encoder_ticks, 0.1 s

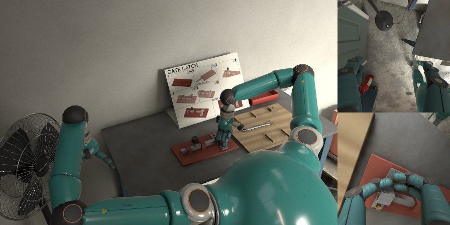R joints 130 78 -102 120 109 -69 -49, 433 -180 26, -5 11 -99, -37 92 12, 2, tips 0 -12 130, 12 6 131, -12 8 131. L joints 149 109 -96 106 -68 109 -60, 399 422 207, 0 0 -100, 0 -100 0, 126, tips 0 75 145, 12 -74 147, -12 -74 147. Torso joints 385. Base. Camera -406 544 942, 73 -40 -55, -51 -86 -7
3532,2930,885,3413,3292,1265,1492,2,0,-12,130,12,6,131,-12,8,131,3738,3284,953,3254,1276,3291,1360,126,0,75,145,12,-74,147,-12,-74,147,385,0,0,2048

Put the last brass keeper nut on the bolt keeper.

3525,2929,883,3414,3285,1272,1497,0,0,-9,129,12,3,129,-12,5,129,3738,3283,953,3253,1276,3291,1361,126,0,75,145,12,-74,147,-12,-74,147,385,0,0,2048
